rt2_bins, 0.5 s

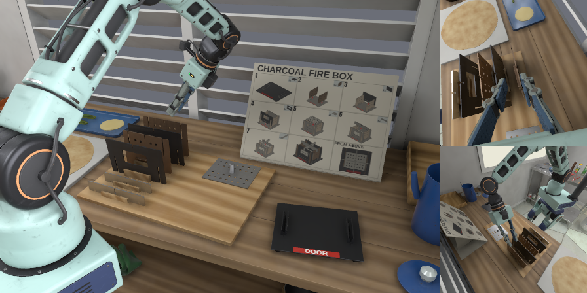R 547 316 1005, -21 54 -82, 94 35 -1, 30. Base. Camera -77 -544 1482, 58 63 -51, 72 -69 -4

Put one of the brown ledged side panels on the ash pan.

0 124 143 111 128 128 128 199 128 128 128
